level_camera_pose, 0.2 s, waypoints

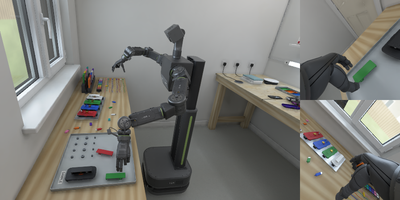R -244 442 1540, 0 100 1, -99 0 -17, 81, tips 13 -11 103, 20 90 104, 5 89 105, -8 34 55, -18 33 50. L -91 652 645, 0 100 0, -7 0 100, 44, tips 12 -11 104, 20 -68 105, 5 -68 105, -8 -34 55, -18 -33 50. Base. Camera 1525, 3 42 91, 100 -8 0
R439611635500600501401500483081t500500500i500500500m500500500r500500500l500500500 L477663411500600500493500600044t500500500i500500500m500500500r500500500l500500500 B500500500

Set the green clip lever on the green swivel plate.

R439611635500600501401500483080r500500499l500500499 L478665412500600500482500598044
